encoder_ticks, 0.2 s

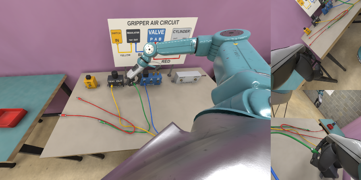R joints 104 65 -112 102 122 -51 -56, 448 -261 1002, 0 0 -100, 22 98 0, 1, tips 17 35 105, 19 57 108, 6 45 63. L joints 92 103 -104 127 97 -41 -28, 329 371 979, -1 0 -100, -73 68 0, 9, tips 18 -30 106, 18 -65 107, 7 -43 74. Torso joints 354. Base. Head -35 49. Camera 117 -44 1408, 54 -38 -75, -57 -82 0
3231,2783,775,3203,3435,1470,1411,1,17,35,105,19,57,108,6,45,63,3091,3225,861,3493,3148,1579,1735,9,18,-30,106,18,-65,107,7,-43,74,354,0,0,2048,1653,2603

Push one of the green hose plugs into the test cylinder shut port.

3256,2891,751,3244,3411,1472,1440,0,20,52,96,23,39,95,6,45,63,3091,3225,860,3493,3146,1580,1735,10,18,-29,106,18,-65,107,7,-43,73,355,0,0,2048,1654,2603
